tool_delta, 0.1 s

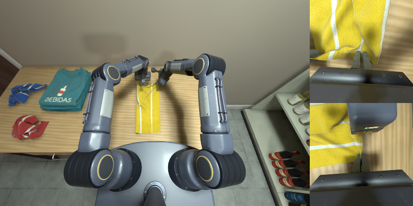R 21 757 603, -34 92 20, 3 -20 98, 2. L -91 776 605, -5 100 0, -100 -5 -3, 6. Base. Head 0 60. Camera 1591, 0 87 49, 100 0 0

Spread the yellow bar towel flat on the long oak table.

R500500500500500500498 L501499503500500500501 B500500500 E500500
